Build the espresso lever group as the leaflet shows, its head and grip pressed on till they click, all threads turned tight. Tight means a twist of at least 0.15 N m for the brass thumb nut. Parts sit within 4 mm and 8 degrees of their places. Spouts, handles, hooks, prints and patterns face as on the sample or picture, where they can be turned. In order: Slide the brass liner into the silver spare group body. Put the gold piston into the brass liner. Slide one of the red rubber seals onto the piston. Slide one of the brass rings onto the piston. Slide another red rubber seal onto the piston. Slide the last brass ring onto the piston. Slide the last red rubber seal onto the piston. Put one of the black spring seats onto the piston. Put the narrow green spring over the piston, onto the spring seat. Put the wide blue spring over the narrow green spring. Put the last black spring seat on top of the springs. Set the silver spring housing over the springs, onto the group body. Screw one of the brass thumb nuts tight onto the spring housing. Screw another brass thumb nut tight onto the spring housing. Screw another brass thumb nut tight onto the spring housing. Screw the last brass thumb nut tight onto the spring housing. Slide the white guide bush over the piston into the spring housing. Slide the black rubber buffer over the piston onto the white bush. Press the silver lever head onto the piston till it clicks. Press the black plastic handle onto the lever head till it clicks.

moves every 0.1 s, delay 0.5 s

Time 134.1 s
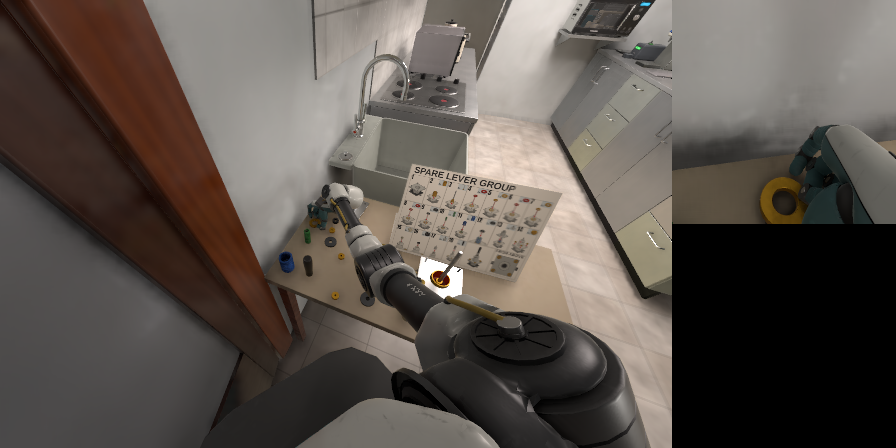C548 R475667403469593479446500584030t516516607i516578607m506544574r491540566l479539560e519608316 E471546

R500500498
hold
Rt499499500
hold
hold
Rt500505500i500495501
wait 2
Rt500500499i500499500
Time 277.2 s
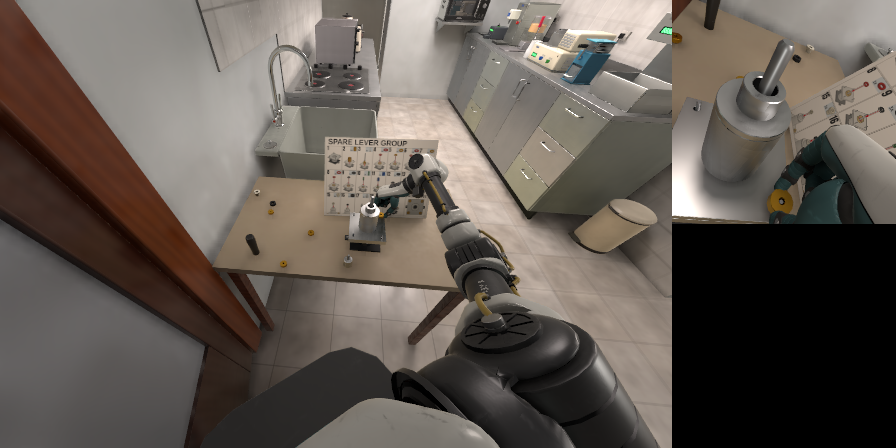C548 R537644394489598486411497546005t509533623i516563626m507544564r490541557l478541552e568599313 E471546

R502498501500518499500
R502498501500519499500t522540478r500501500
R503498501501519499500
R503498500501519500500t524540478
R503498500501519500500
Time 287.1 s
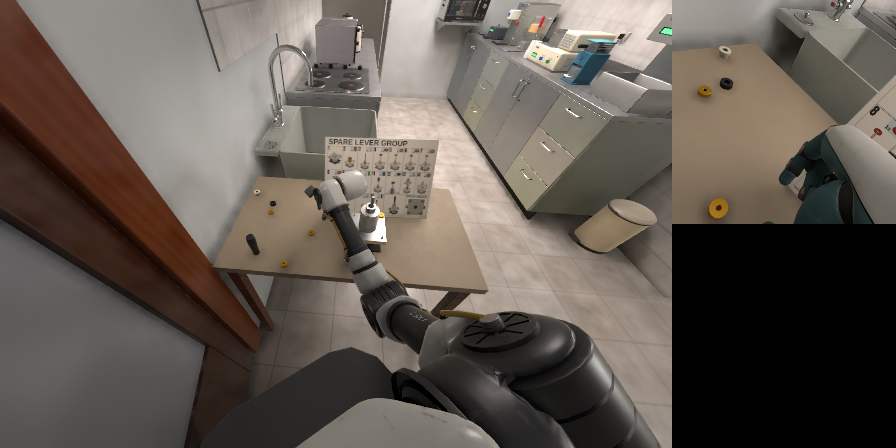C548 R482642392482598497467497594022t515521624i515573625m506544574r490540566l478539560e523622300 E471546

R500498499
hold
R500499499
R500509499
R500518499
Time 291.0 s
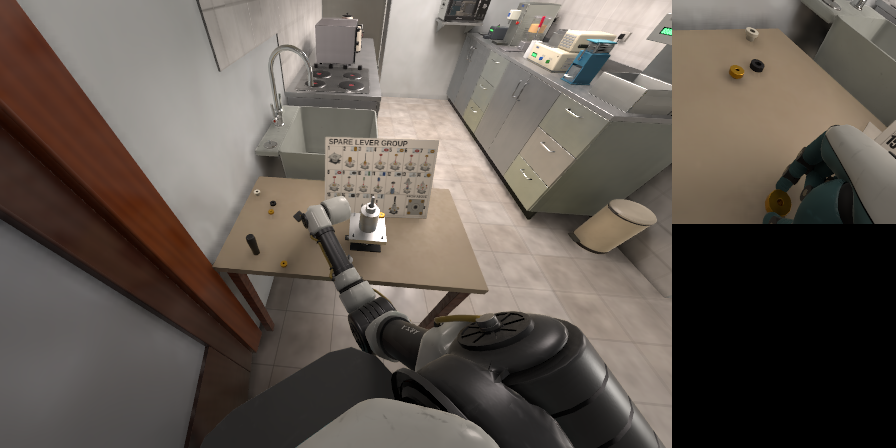C548 R476656387482598498467496594010t515529624i515564625m507544568r490540560l479540555e517626291 E471546

R544480470499516500500t501510497i502490497
R546485474499518500500t501511497m500501498r499501498
R545490478500520500500m500500498l501500499
R544495482500521499500
R542497486500521499500
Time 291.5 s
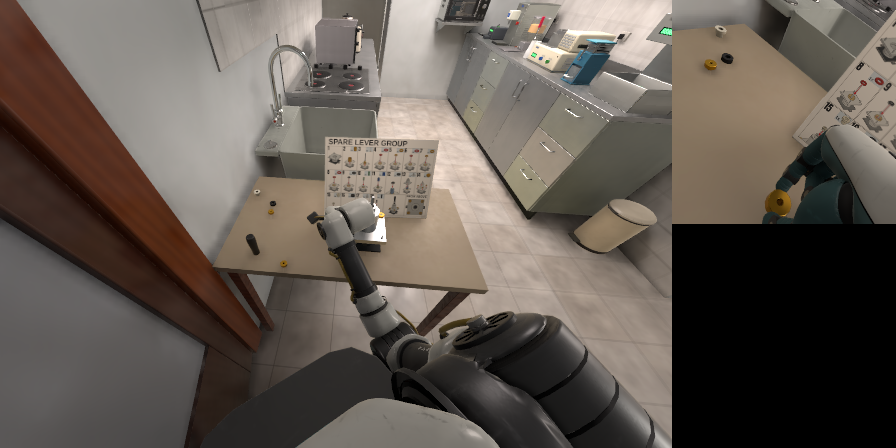C548 R492641370482598501482496598009t515529624i515564625m507544566r490542559l478541553e530632279 E471546

R539498490500521499500
R537499494499520500500t501508498i501492498
R533499501499520500500t500505499i500495499m500500501
R528499510500521500500t500504499i500496499m500500502r500500502l500499501
R518499526500520499500m500499503r500499502l500499502
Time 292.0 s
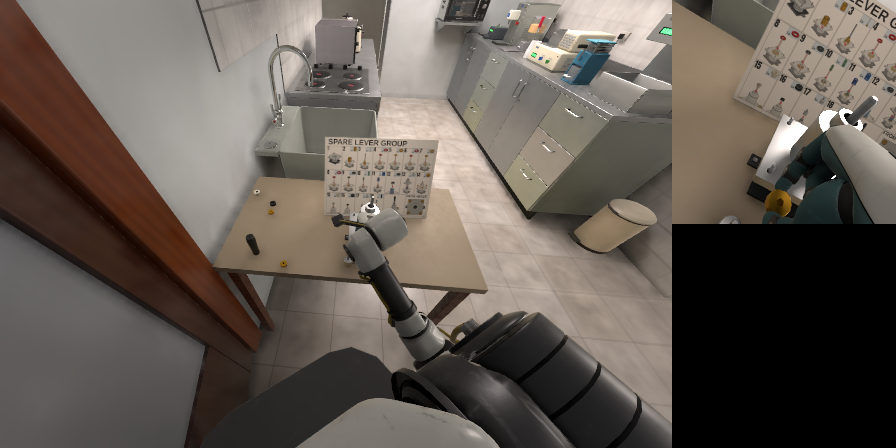C548 R514635358483598506514496599009t515530624i516563625m507545563r490543556l478542551e552631271 E471546

R508500538500518499500m500499503r500499503
R502505535500513499500t501505499i501494499l501500502
R499511521500508500500t501506499
R499510508t501507498i501492498r500500499l501500500
Rt500505499i500495499r500500499
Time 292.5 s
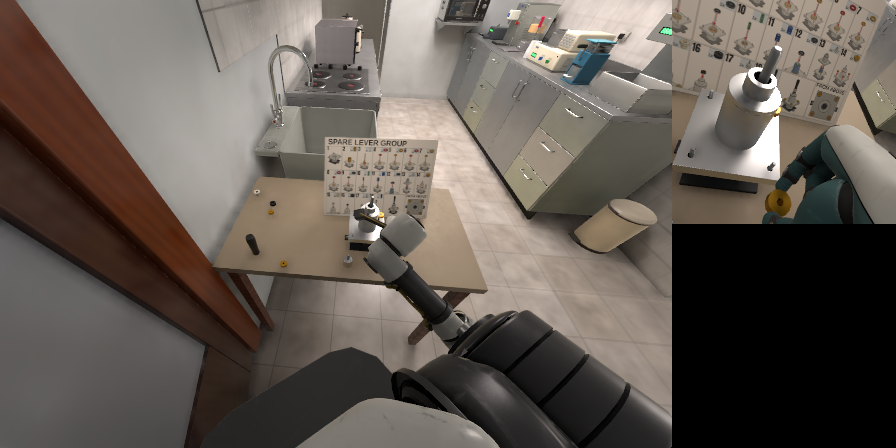C548 R532635358486598511547497588010t515529624i515564626m507545564r490543557l478541551e571623271 E471546

hold
Rm500500501r500500501l500500501
hold
hold
hold
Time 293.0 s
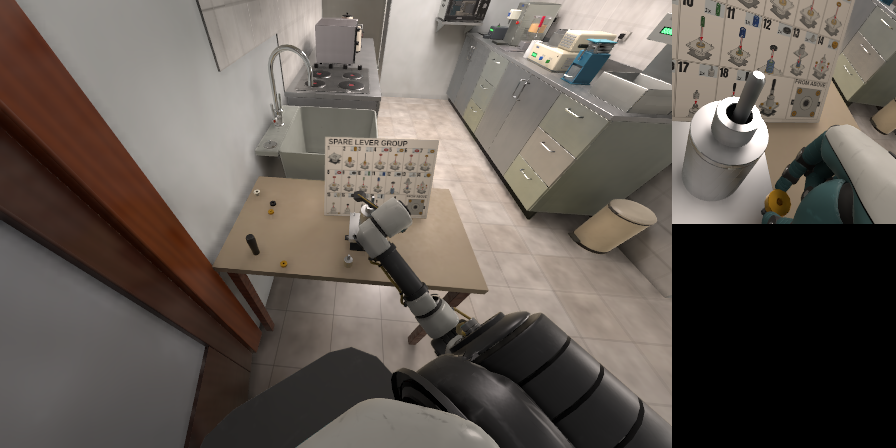C548 R535639370488598513564497577009t515529624i516564626m507544566r490542560l479541554e560626280 E471546

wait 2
R499500500
R499502501
R499504501
R499505500
R499506499
R499506499
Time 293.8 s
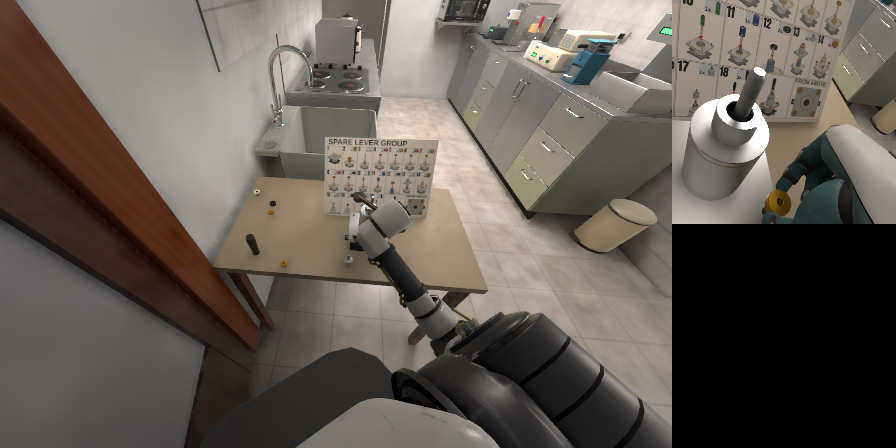C548 R535639370488598514564497577010t515529624i515564626m507543567r490542560l478540554e559626280 E471546

R499504499
hold
Rt499505499i501494498
Rt499506499i501493498
Rt499507498i501492498m500501499r500500499l501500499
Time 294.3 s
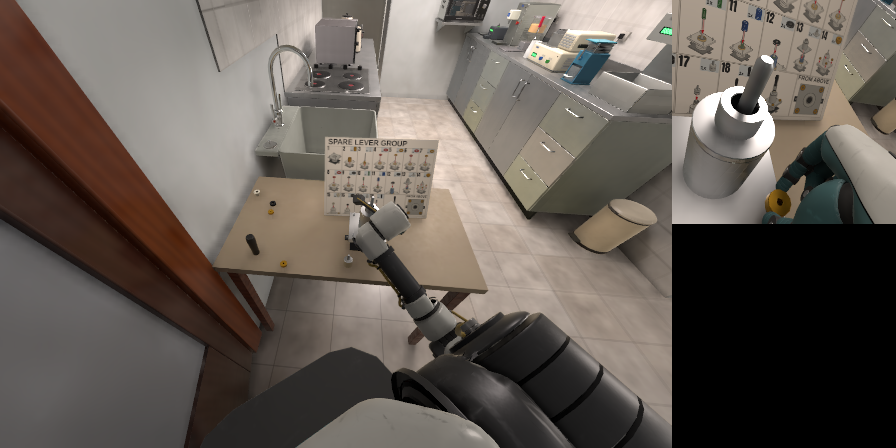C548 R535642371489598514564497577010t515529624i515564626m507543567r490542560l478540554e559627279 E471546

R498500498t500504499i501496499
R497499495t501500500i500500501m500499500r500500501l500500501
R499499490t500498500i500501500m500499501r500500501l500500501
R506499484
R513499488t500499500i500497499
R517499502
R506498519m500500501
R485499528m500500502r500500502l500499502
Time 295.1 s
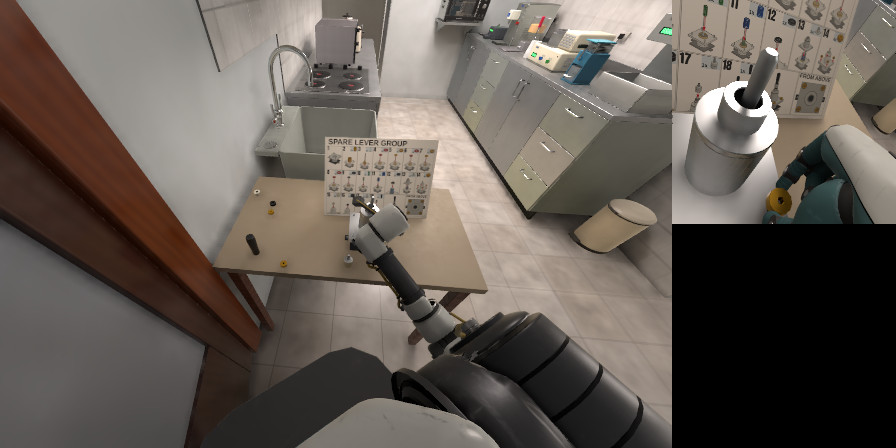C548 R535643371488598514564496577010t515530624i515566626m507544566r490542560l479540554e558627278 E471546

R470499520m499500505l501498503
R468498502
R486500485t510510500m500500502r500500502l501500502
R513500472t502503500m500501502
R529498478t500501500r500500502
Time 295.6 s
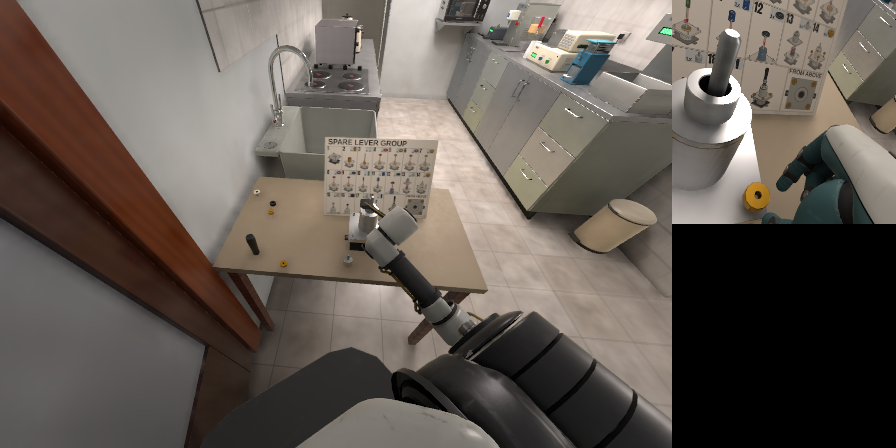C548 R540643370488598514564497577011t515528624i515566626m507543567r490542560l478540555e567623278 E471546

R530499495i499495499m500500502r500499501l500500501
R510497515t499499500i500494499m500500501r500499501
R485498528m500500501r500499501l500500501
R469499520r500499501
R468499502
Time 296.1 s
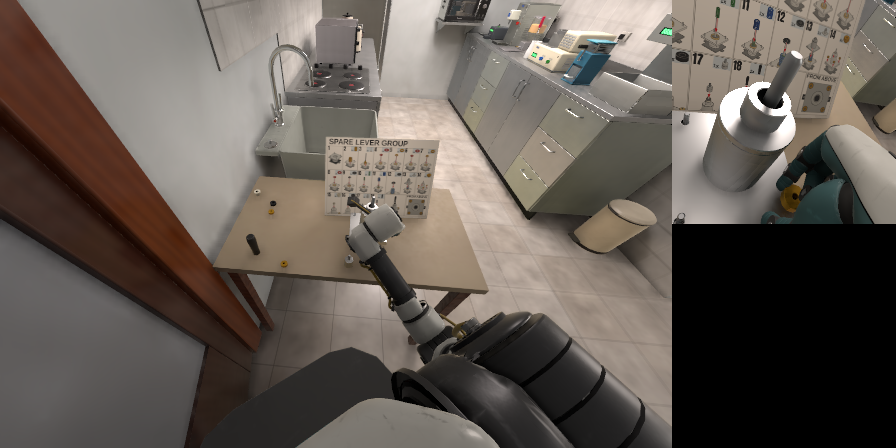C548 R533643369488598514563496577012t517529625i516570627m506543572r490542564l479539558e556628276 E471546

R486500485t511509500
R513499472t503503500
R529498478t500501500
R531499495
R511498515
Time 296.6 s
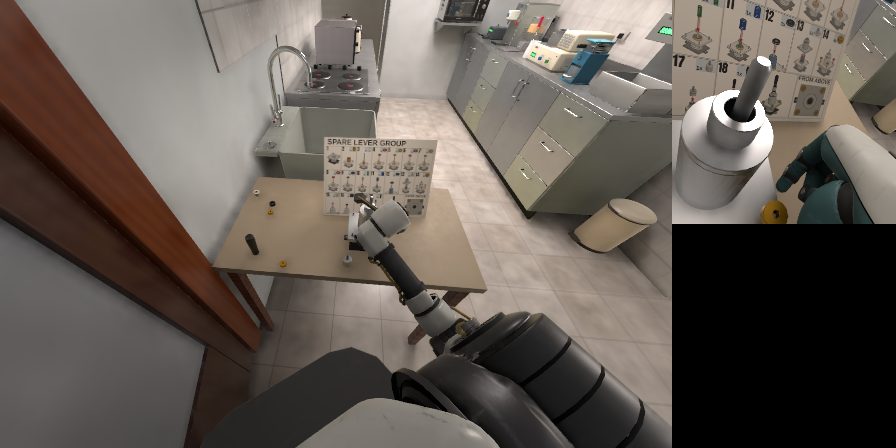C548 R534643374488598513563497577018t506521625i515565626m506543574r490540565l479539559e556627282 E471546

R485499528
R469499520
R467498502t508503500
R486500485t512509500
R513500473t503503500
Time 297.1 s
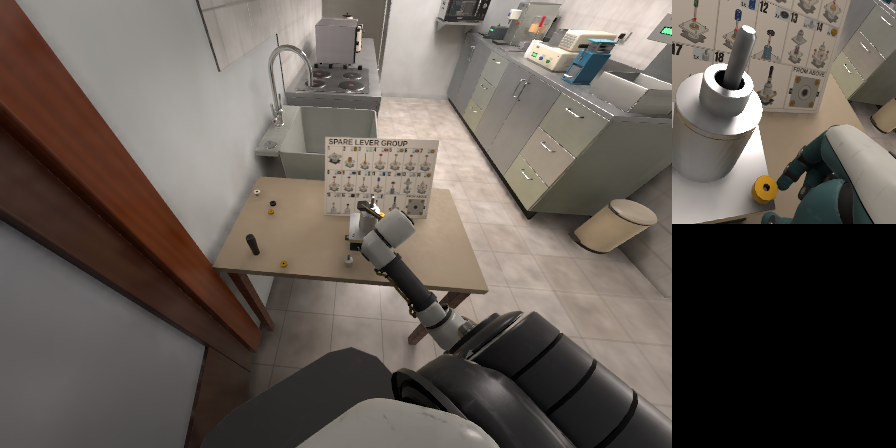C548 R539643368488598514563497577011t515529625i515566626m506544574r490540566l479539559e566624275 E471546

R529499479
R531499495t499499500
R511498514i500493498
R485498527i500499500
R469499520
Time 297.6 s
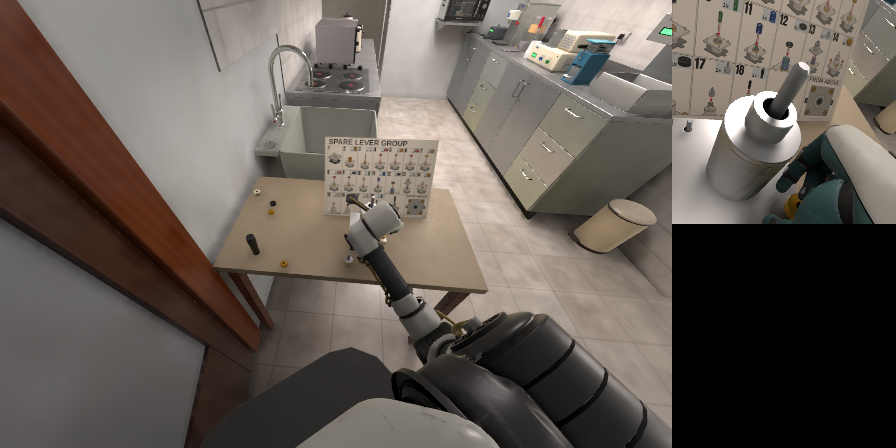C548 R531643372488598514564497577011t515528625i515565626m506544574r490540566l479539559e552629278 E471546

R468498502t507504500i500501500
R487500485t509509499
R514500472t502503500
R529499478
R530499495t499499500
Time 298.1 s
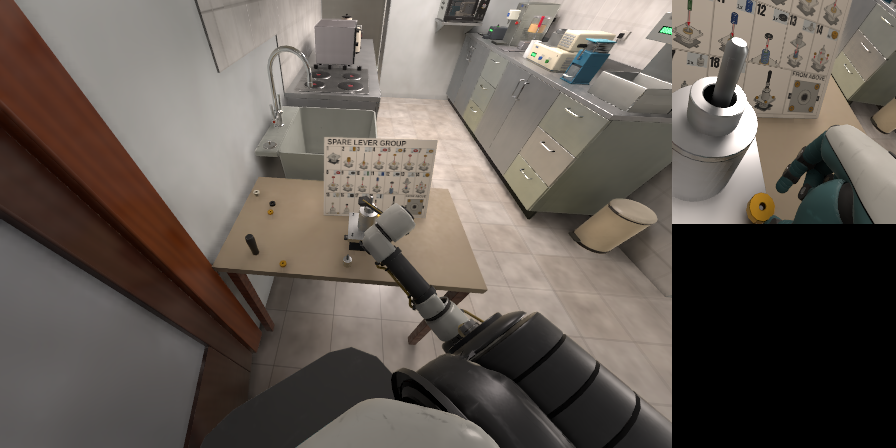C548 R537643373488598513564497577014t508525624i515564625m506544574r490540566l479539559e561625280 E471546

R511497515i500493499
R485498528i499498500
R469499520
R467499502t508504500i500501500
R486500485t511509500
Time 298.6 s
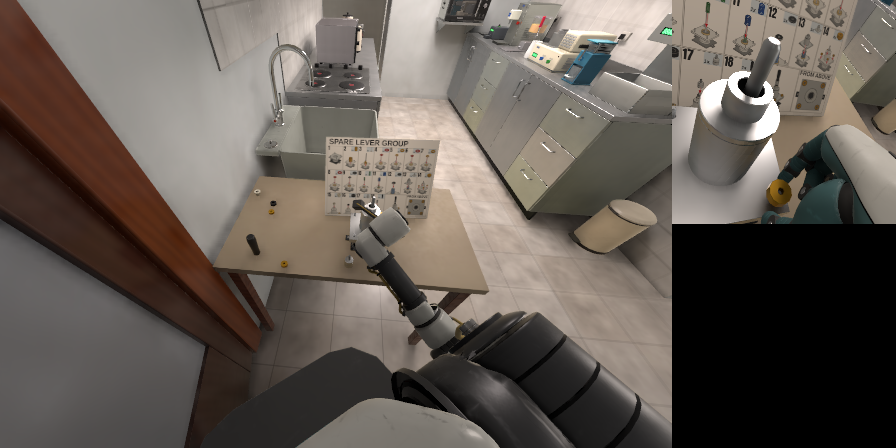C548 R537644367489598514563496577013t516529625i515570626m506544574r490540566l479539559e562626274 E471546

R513500472t503503500
R529498478t500501500
R530499495i499494499
R511498515t499499500i500493499
R485499528i500498500
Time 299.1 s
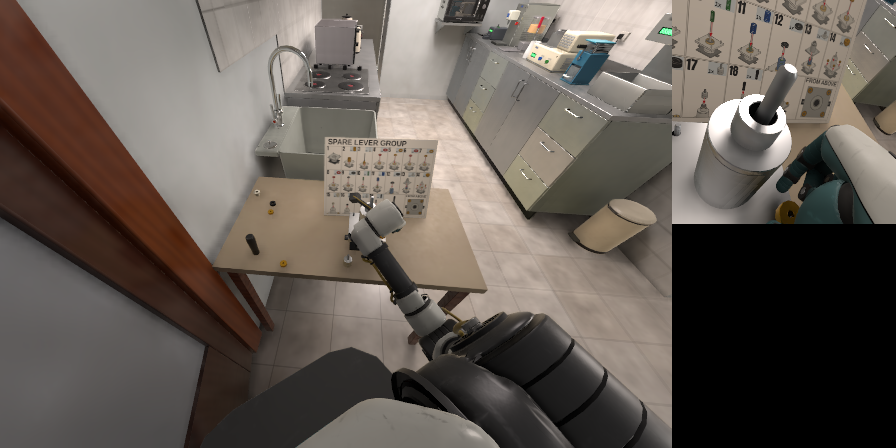C548 R532643374488598514563497577013t513526625i515565625m506544574r490540566l479539559e552628281 E471546

R469499521
R467498502t507503500
R486500485t510509500
R514500472t502503500
R529499479t500501500
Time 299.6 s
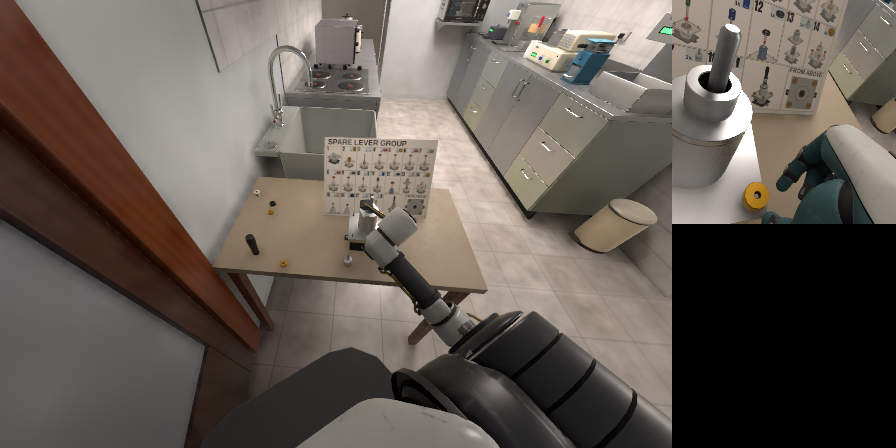C548 R539643370488598514564497577010t516529624i515565625m506544574r490540566l479539559e566624278 E471546

R531499495
R511498514i499493499
R485498527i500498500
R469499520i500500499
R468498503
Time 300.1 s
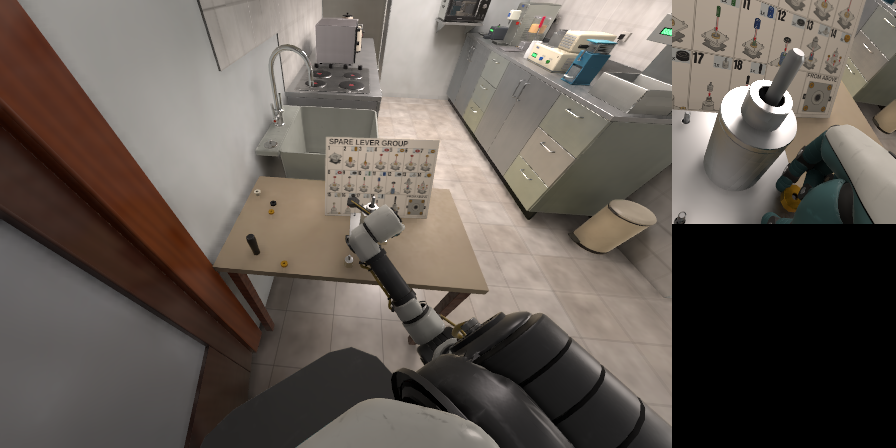C548 R533643369488598515563496577012t516529625i516569627m506544574r490540566l479539559e556629276 E471546

R486500485t510509499i500501500
R513499472t502503500
R525499473t500501500
R519499481t499499500i499495499
R505498491i499491499
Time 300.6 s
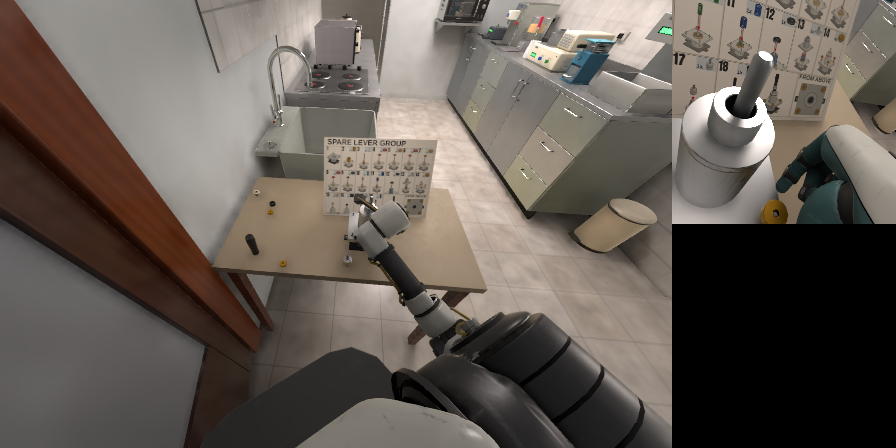C547 R534643374488598513563497577017t508521625i515564626m506544574r490540566l479539559e556627281 E471546

Ri500497500
Ri500499500
Ri500501500
hold
R500499500
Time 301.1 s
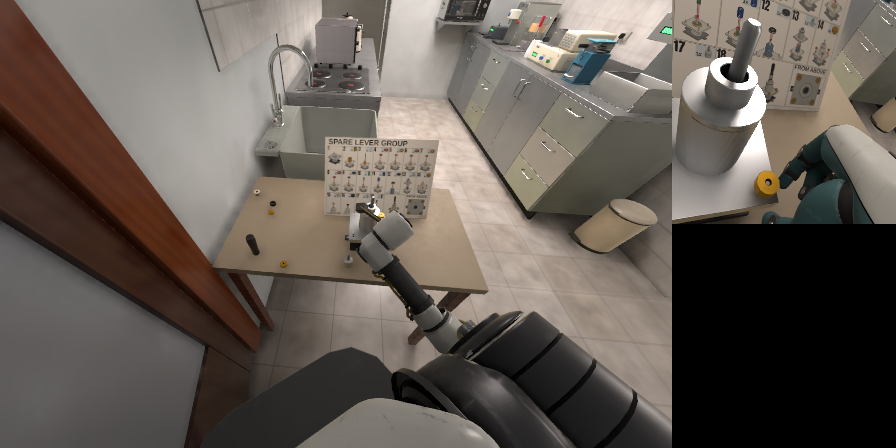C548 R537644365488598514563496577011t515529625i515567626m506544574r490540566l479539559e563626273 E471546

R500499500
hold
hold
hold
R506498507
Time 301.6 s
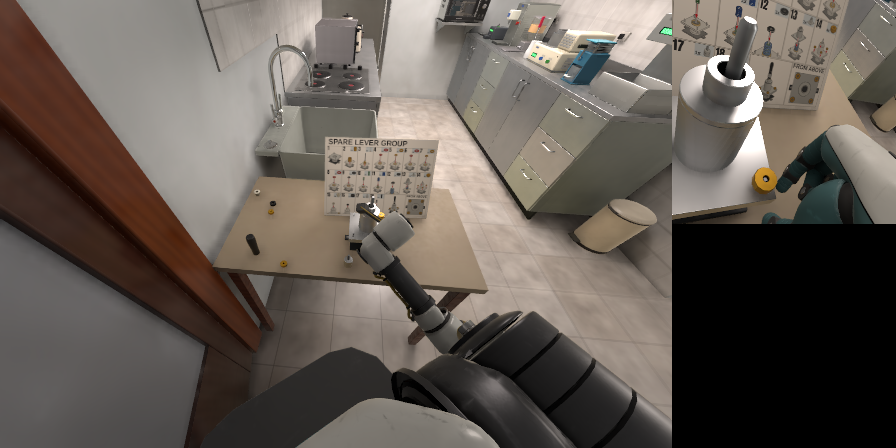C548 R537644365488598514564497577011t515529624i515565626m506544574r490540566l479539559e564626273 E471546

R509498516
R495498525
R476498526
R470498513
R479499498t509508500
R504500481
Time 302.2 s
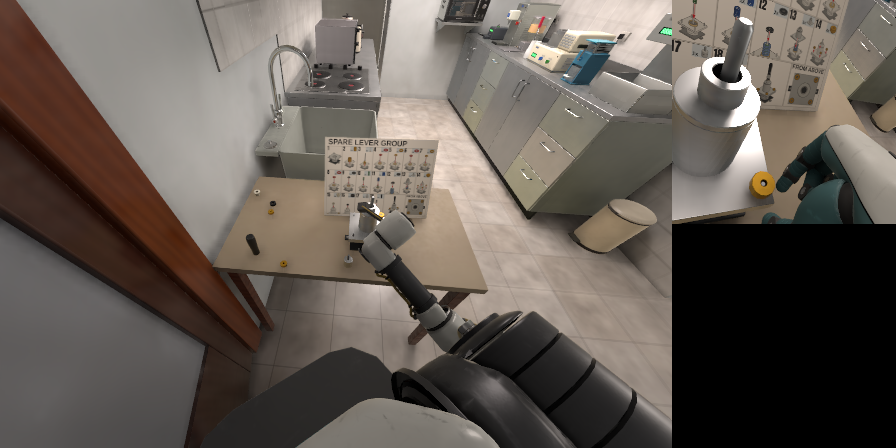C548 R539644367489598514564497577011t515529624i515565626m506544574r490540566l479539559e565625274 E471546

R524499474t501501500
R528498484t499500500
R517498501t499499500i500495499
R493498519
R474499526i500499500
